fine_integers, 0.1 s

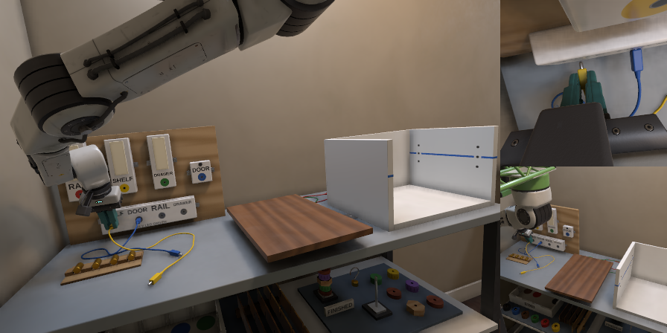R 824 386 68, 42 -4 -91, -11 -99 0, 11. Base. Camera -5 231 305, 92 -36 -14, -37 -92 -10
82400,38584,6796,30435,-1635,6711,1071,0,0,0

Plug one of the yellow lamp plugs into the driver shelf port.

83105,38496,6655,30441,-1626,6729,0,-1,-1,0
